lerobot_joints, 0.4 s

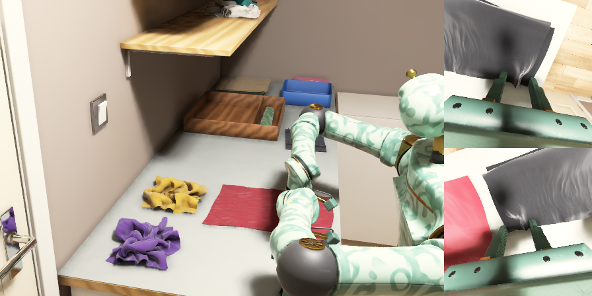R joints 111 34 -97 126 121 -101 124, 419 -105 26, 3 0 -100, 3 100 0, 42. L joints 116 30 -103 123 121 -94 119, 419 86 25, 2 -1 -100, 2 100 -1, 42. Torso joints 193. Base. Camera 428 983 740, 16 -91 -39, -98 -18 3
{"right_j1.pos": 111.5, "right_j2.pos": 34.1, "right_j3.pos": -97.5, "right_j4.pos": 125.6, "right_j5.pos": 121.2, "right_j6.pos": -100.7, "right_j7.pos": 124.0, "right_grip.pos": 39, "left_j1.pos": 116.4, "left_j2.pos": 29.7, "left_j3.pos": -102.8, "left_j4.pos": 123.1, "left_j5.pos": 121.2, "left_j6.pos": -93.5, "left_j7.pos": 119.1, "left_grip.pos": 39, "t1.pos": 193.0, "forward.pos": 0.0, "left.pos": 0.0, "turn_left.pos": 0.0}

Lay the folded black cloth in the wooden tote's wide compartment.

{"right_j1.pos": 111.6, "right_j2.pos": 34.4, "right_j3.pos": -97.5, "right_j4.pos": 125.8, "right_j5.pos": 121.4, "right_j6.pos": -100.8, "right_j7.pos": 123.9, "right_grip.pos": 39, "left_j1.pos": 116.6, "left_j2.pos": 29.6, "left_j3.pos": -102.7, "left_j4.pos": 123.2, "left_j5.pos": 121.4, "left_j6.pos": -93.5, "left_j7.pos": 119.3, "left_grip.pos": 39, "t1.pos": 193.0, "forward.pos": 0.0, "left.pos": 0.2, "turn_left.pos": 0.0}
